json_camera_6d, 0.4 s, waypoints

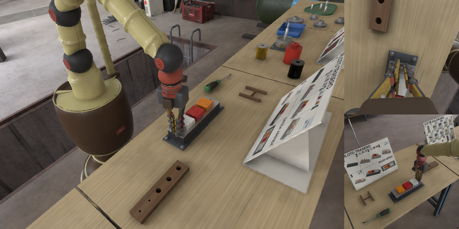R 16 51 807, 9 76 65, -91 -20 36, 10. Base. Camera 628, -8 -76 -65
{"arm": {"position": [0.016, 0.051, 0.807], "rotation": [-0.406, 0.621, -0.671, -0.910, -0.204, 0.362], "gripper": 0.010}, "base": [0.000, 0.000, 0.000]}

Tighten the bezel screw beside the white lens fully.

{"arm": {"position": [0.017, 0.052, 0.808], "rotation": [-0.406, 0.620, -0.671, -0.909, -0.202, 0.364], "gripper": 0.000}, "base": [0.000, 0.000, 0.000]}
